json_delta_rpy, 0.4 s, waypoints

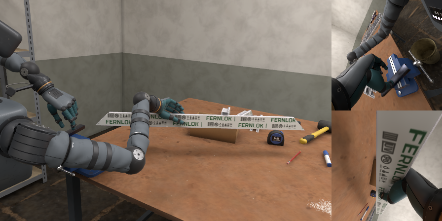R 664 -253 148, 54 -69 -49, 78 63 -3, 38, tips 14 16 124, 19 69 125, 5 70 125, -12 59 120, -28 65 110. L 308 1 169, 28 -5 -96, -7 100 -7, 24, tips 15 -20 124, 15 -74 125, 6 -44 74, -10 -40 66, -22 -39 60. Camera -286 -763 526, 81 50 -30, 53 -85 4

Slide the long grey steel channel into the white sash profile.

{"right": {"position": {"x": -0.1, "y": 0.3, "z": 2.1}, "rotation": {"roll": -1.0, "pitch": -0.3, "yaw": 0.0}, "grip": 0.23, "thumb": {"thumb_x": -3.0, "thumb_y": 43.4, "thumb_z": -15.9}, "index": {"index_x": 0.3, "index_y": -25.0, "index_z": -9.1}, "middle": {"middle_x": 0.1, "middle_y": -16.4, "middle_z": -6.8}, "ring": {"ring_x": 0.0, "ring_y": 1.0, "ring_z": 0.2}, "little": {"little_x": 0.1, "little_y": -0.1, "little_z": 0.0}}, "left": {"position": {"x": 1.7, "y": 6.3, "z": -6.7}, "rotation": {"roll": 0.3, "pitch": 3.0, "yaw": 8.3}, "thumb": {"thumb_x": 0.1, "thumb_y": 0.5, "thumb_z": 0.0}, "index": {"index_x": -0.2, "index_y": -0.2, "index_z": 0.0}, "middle": {"middle_x": -0.1, "middle_y": -0.2, "middle_z": -0.3}, "ring": {"ring_x": -0.1, "ring_y": 0.0, "ring_z": -0.6}, "little": {"little_x": 0.6, "little_y": -0.1, "little_z": -0.4}}}
